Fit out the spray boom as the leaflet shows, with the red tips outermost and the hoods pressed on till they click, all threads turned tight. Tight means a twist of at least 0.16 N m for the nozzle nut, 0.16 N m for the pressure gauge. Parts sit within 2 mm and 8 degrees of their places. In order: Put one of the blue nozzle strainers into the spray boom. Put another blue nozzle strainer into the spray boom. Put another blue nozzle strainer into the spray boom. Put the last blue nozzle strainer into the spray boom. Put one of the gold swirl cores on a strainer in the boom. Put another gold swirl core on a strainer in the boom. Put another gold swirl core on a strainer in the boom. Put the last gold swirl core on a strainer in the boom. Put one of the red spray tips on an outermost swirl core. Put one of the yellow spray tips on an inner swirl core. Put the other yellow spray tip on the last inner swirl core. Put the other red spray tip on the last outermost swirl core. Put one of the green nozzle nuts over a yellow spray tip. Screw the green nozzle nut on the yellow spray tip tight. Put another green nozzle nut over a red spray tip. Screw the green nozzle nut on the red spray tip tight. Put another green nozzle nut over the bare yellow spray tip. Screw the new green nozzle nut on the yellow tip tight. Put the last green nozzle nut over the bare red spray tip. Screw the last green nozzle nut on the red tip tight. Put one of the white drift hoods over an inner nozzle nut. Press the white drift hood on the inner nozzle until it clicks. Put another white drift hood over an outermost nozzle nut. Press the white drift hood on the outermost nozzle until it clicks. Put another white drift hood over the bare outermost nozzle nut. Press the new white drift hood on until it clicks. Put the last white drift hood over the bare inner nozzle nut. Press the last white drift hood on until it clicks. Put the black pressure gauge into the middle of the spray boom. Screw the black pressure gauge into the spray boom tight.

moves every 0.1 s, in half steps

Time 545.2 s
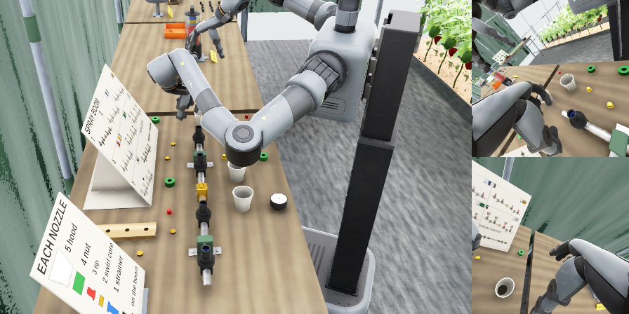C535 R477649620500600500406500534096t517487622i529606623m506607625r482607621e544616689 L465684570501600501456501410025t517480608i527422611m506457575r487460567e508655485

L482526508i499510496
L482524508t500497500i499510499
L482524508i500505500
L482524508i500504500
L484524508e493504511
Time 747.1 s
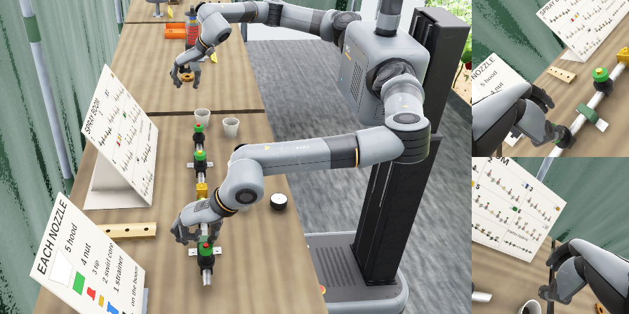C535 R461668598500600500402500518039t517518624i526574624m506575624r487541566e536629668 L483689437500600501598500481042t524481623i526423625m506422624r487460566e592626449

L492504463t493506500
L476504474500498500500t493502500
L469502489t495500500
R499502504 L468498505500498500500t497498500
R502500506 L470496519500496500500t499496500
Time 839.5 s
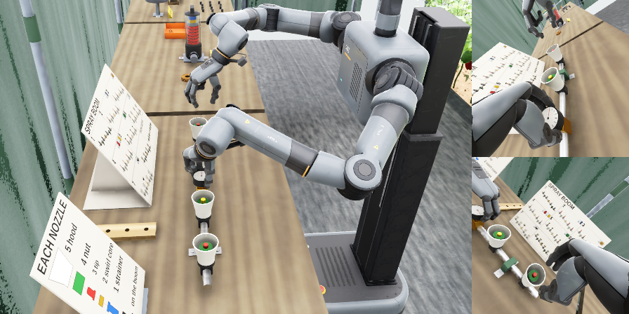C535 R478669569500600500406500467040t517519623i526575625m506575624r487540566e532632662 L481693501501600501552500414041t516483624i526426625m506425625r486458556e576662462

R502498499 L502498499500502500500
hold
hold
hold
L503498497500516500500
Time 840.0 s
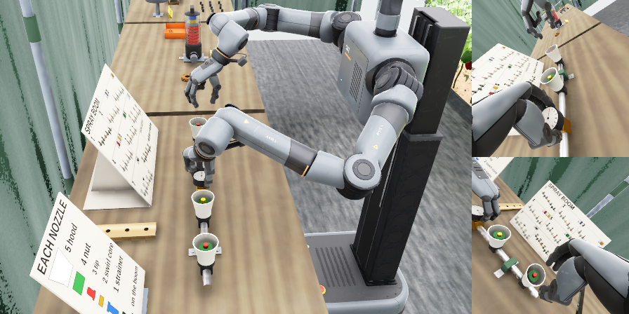C535 R478669569500600500406500467040t517519623i526575625m506575624r487540566e532632662 L481693501500600501549500413041t516483624i526426625m506425625r486458556e575662463

L503498497500532500500t504476495
L503498497499538498500
L504498499499536498500
L504498499500522500500
hold
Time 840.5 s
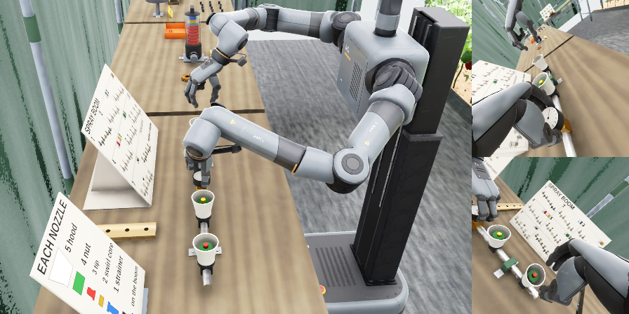C535 R478669569500600500406500467040t517519623i526575625m506575624r487540566e532632662 L481693501501600501524501403041t516483624i526426625m506425625r486458556e569660466

hold
Lt502482497i499510498m500510498
Lt501494499i500503499m500504499
Lt500501500i500499500m500499500
Lt500501500i500499500m500499500
Lt500502500i500499500m500499500
Lt500502500i500498500m500499500
Lt500505500i501494500m500495500r500501502
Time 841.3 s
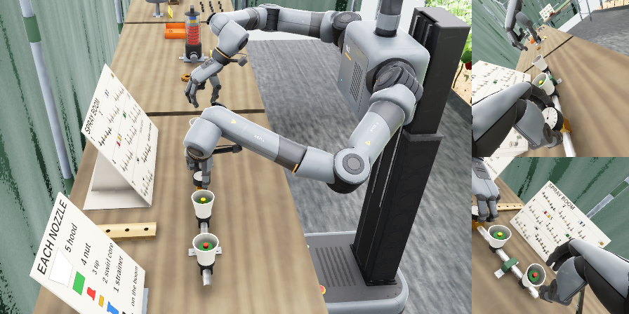C535 R478669569500600500406500467040t517519623i526575625m506575624r487540566e532632661 L481693500501600501524501403048t516486624i526423625m506421625r486458557e569660466

Li501494500m500494499r500501505
Lt501503500r500501505
Lt501501500m500499500r500501506
L501500502500496500500r500501505
L500500500498468501500t500499500r500501504
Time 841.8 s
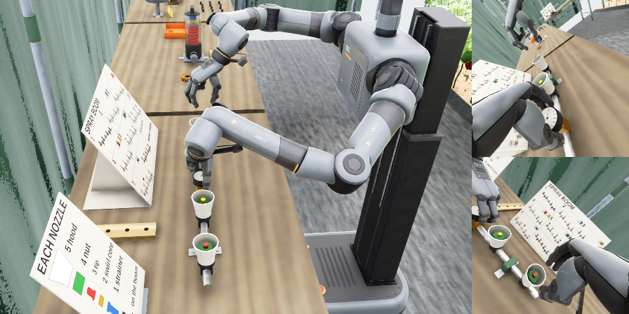C535 R478669569500600500406500467040t517519623i526575625m506575624r487540566e532632661 L481693500501600501528500404056t517490624i527418625m506417625r487460565e570660465

L500500500498436501500m500501500
L502500499500422500500r500500501
L502500499501422502500r500500501
L501500502501422502500
L499500503500422500500
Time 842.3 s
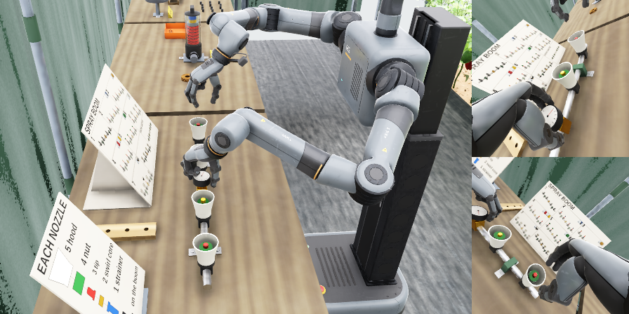C535 R478669569500600500406500467040t517519623i526575625m506575624r487540566e532632661 L481693500501600500585500447055t517489624i527418625m506417625r487460567e583663460

L499500503500422500500
L498500501499426503500
L496500501501454502500
L492498501500484500500
hold
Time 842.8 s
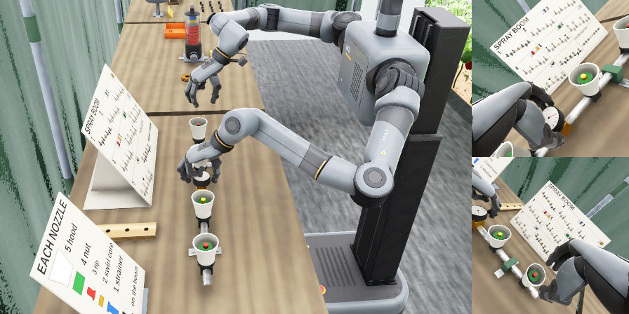C535 R478669569500600500406500467040t517519623i526575625m506575624r487540566e532632661 L480693500501600500599500487055t517489624i527418625m506417625r487460567e584667461

L498502501500500500500
hold
Lt500495500i500505500m500505500
hold
Li500505500m500505500
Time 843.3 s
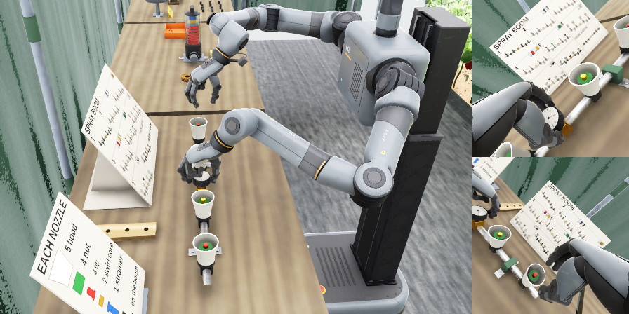C535 R478669569500600500406500467040t517519623i526575625m506575624r487540566e532632661 L480693500500600501599500487048t517486624i526422625m506421625r487460567e584667461

Lt500501500i500505500m500505500
Li500505500m500505500
Li499505500m500505500
Lt500495499i500502499m500502499
Lt501485498i500506499m500505498r500499498
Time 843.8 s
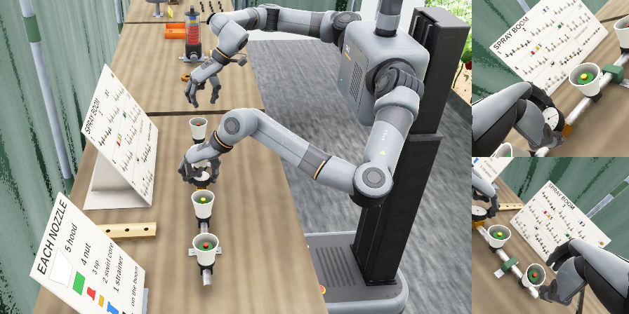C535 R478669569500600500406500467040t517519623i526575625m506575624r487540566e532632662 L480693501501600501599500487045t517487623i526426625m506426625r487460567e584667461

L502498499t501477496i499510498m500509497r500500497
Lt502476496i499511498m500511497
Lt502476495i499514497m500513496r500500497
L500498500r500500497
Lr500500497
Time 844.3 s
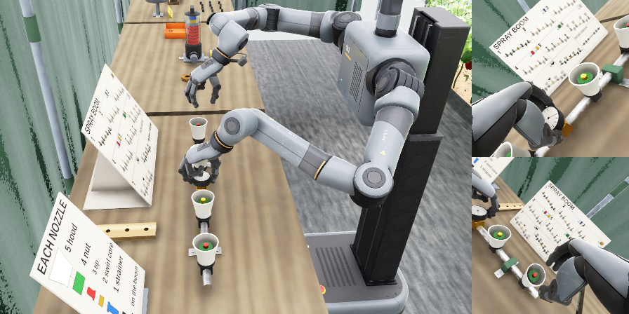C535 R478669569500600500406500467040t517519623i526575625m506575624r487540566e532632662 L480693500501600501599500487042t517484623i526426625m506426624r487460562e584667461

Lt502476495r500500497
hold
L500498500500508500500r500499497
L502498499500524500500
L502498499500536500500
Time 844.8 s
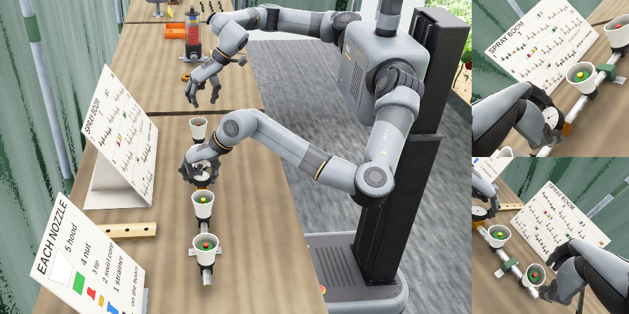C535 R478669569500600500406500467040t517519623i526575625m506575624r487540566e532632661 L480693500501600500597500475042t517484623i526426625m506426624r487459558e584666460

L502498499500540500500r500499499
L502498499500540500500
L503498501500540500500
L503498501500530500500
hold
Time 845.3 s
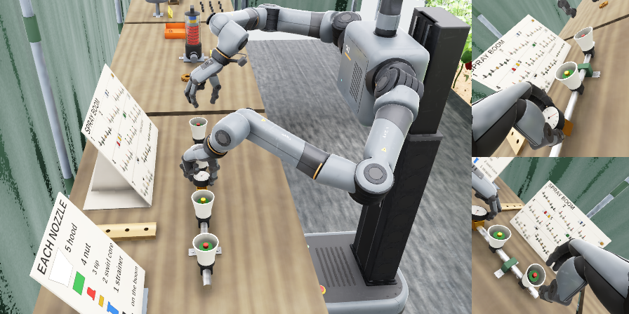C535 R478669569500600500406500467040t517519623i526575625m506575624r487540566e532632662 L480693500500600500585500447042t519484623i526426625m506427624r487458557e583663459

L504498501500504500500
hold
Lt498476495m500511497r500499499
hold
hold
L504498501502518499500
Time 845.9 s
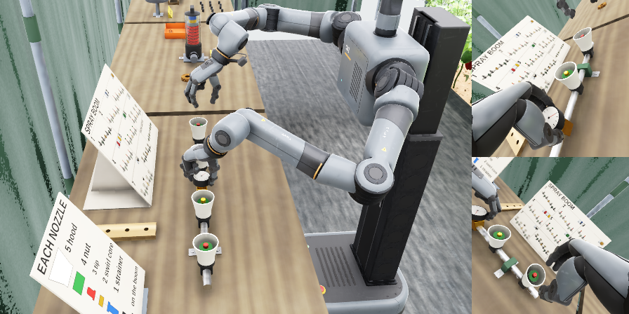C535 R478669569500600500406500467040t517519623i526575625m506575624r487540566e532632662 L480693500500600500583500445042t518484623i526425625m506426624r486457556e583663459

L504498501502534499500
L504498501500540500500
L506498500500538500500
L506498500499526498500t496477495
hold
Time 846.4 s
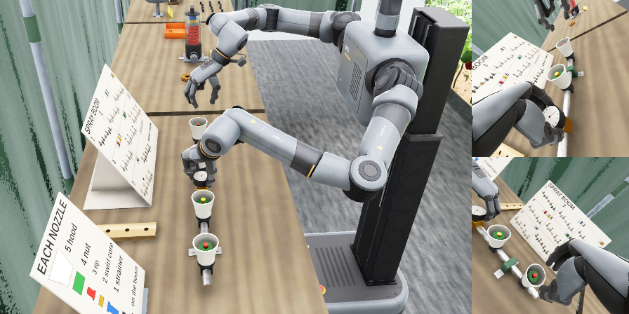C535 R478669569500600500406500467040t517519623i526575625m506575624r487540566e532632662 L480693500500600500566500425041t520483624i526424625m506427625r486457556e579661460

hold
L508498504500520500500
L510498503500536500500
L510498503501544497500t493478495i499516497
L510498503501542497500
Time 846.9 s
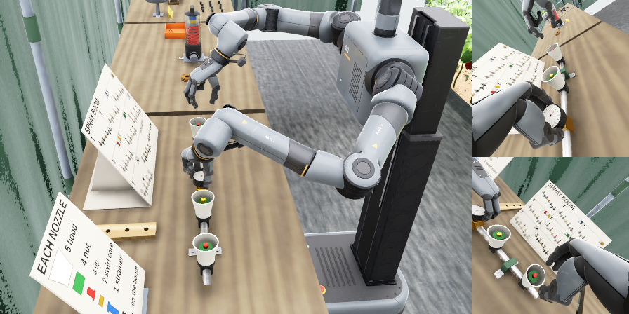C535 R477669569500600500406500467040t517519623i526575625m506575624r487540566e532632662 L479693499500600501548501412040t516482623i526423625m506427625r486457556e575660462

L513498506499530498500
L517498507499514498500t499480496i499518497
hold
Lt502479496i499516497
hold
Lt504479496
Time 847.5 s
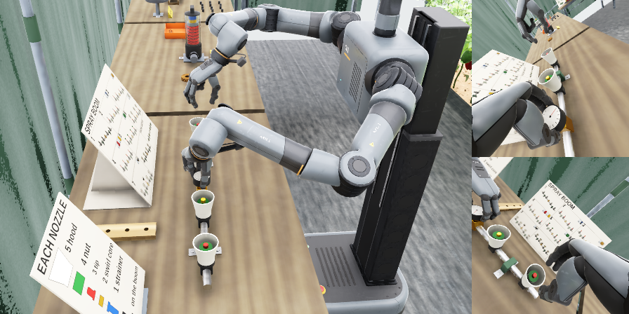C535 R477669569500600500406500467040t517519623i526575625m506575624r487540566e532632662 L479693500500600501541501409040t513482623i526425625m506427625r486457556e573660463

L513500502499506498500
L513500502499520498500
L513500502499534498500
L515500501499540498500
L515500501499540498500
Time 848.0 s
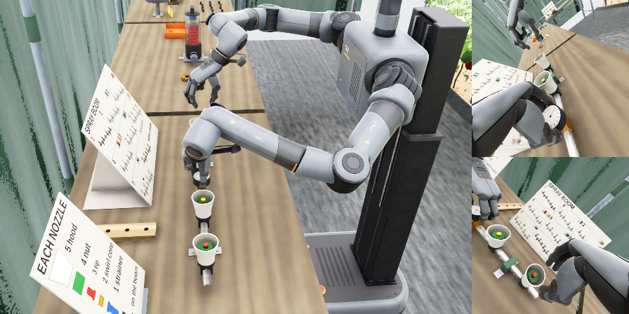C535 R477669569500600500406500467040t517519623i526575625m506575624r487540566e532632662 L479693500499600501523501403041t517483624i526424625m506428624r486457556e569659465

L515500499499528498500
hold
hold
Lt498483497i499512498m500508498
Lt499494499i500504499m500503499
Lt500501500i500499500m500499500
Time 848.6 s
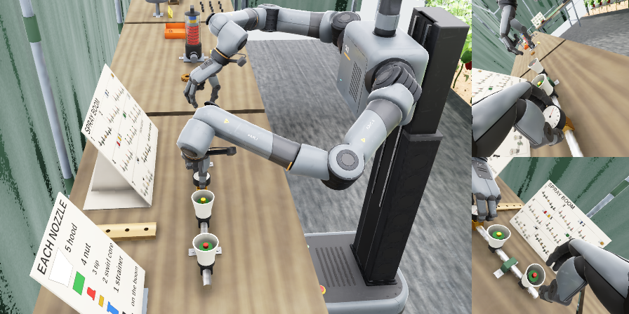C535 R477669569500600500406500467040t517519623i526575625m506575624r487540566e532632662 L480693500499600501513501401043t519484624i526424625m506426625r486457556e567658467

Lt500501500i500499500m500499500
Lt501502500i500498500m500500499
L504500499499502498500t501502500i500497500m500500499
R500500500 Lt500505500i501494500m500496499r500501502
Lt499505500m500494500r500501505
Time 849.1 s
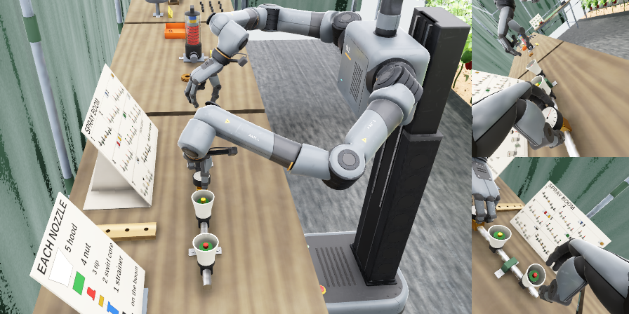C535 R478669569500600500406500466040t517519623i526575625m506575624r487540566e532632661 L481693500501600501511501401052t519488624i527419625m506420624r486458557e567658467

Lt498503500m500493500r500501505
Lm500497500r500501505
Lr500501505
Lm500501500r500501505
L500498500m500501500
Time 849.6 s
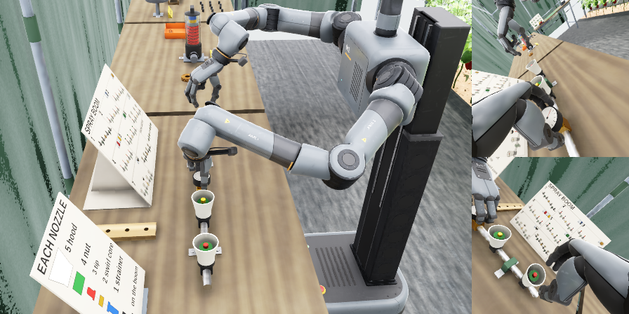C535 R478669569500600500406500466040t517519623i526575625m506575624r487540566e532632662 L481693500501600501511501401057t517490624i527417625m506416624r487459566e566658467

L500486500
L500472500
L500452500
L501432502
L501416502
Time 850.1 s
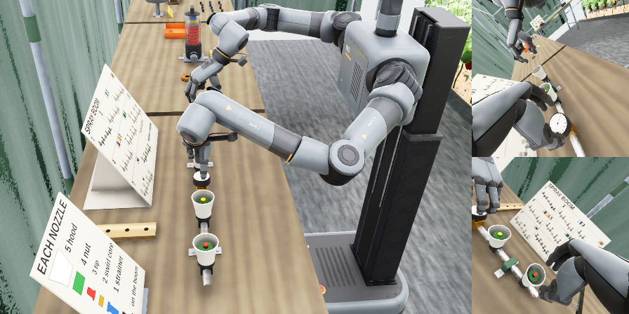C535 R478669569500600500406500467040t517519623i526575625m506575624r487540566e532632662 L481681500501600501511501401057t517490624i527417625m506416624r487459566e565654466

L501412502
L500428500
L500452500
L499476498
hold
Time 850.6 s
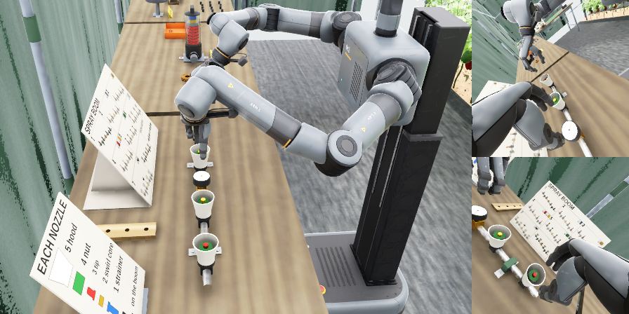C535 R478669569500600500406500467040t517519623i526575625m506575624r487540566e532632662 L481667500501600500511500401057t517490624i527417625m506416624r487459566e562648467

hold
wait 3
L501500502
L499500504
hold
L500500500
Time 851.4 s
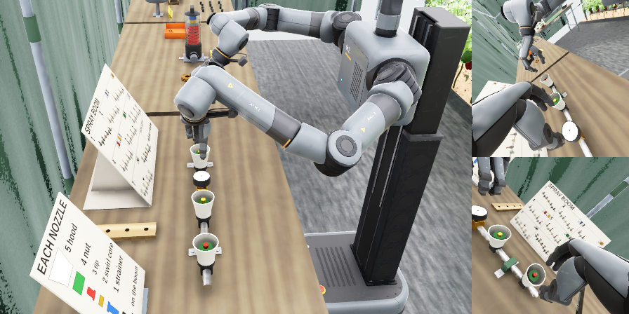C535 R478669569500600500406500467040t517519623i526575625m506575624r487540566e532632662 L481667501501600500511500401057t517490624i527417625m506416624r487459566e562648467

hold
hold
hold
hold
hold
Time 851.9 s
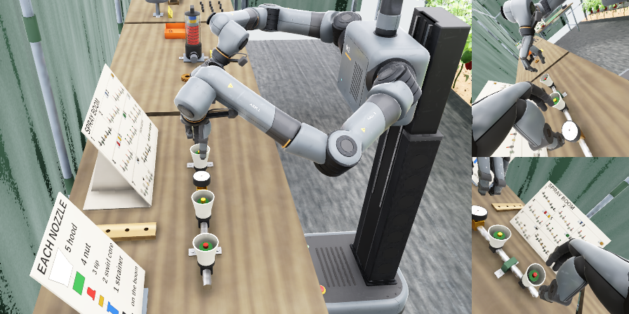C535 R478669569500600500406500467040t517519623i526575625m506575624r487540566e532632662 L481667500501600500511500401057t517490624i527417625m506416624r487459566e562648467

hold
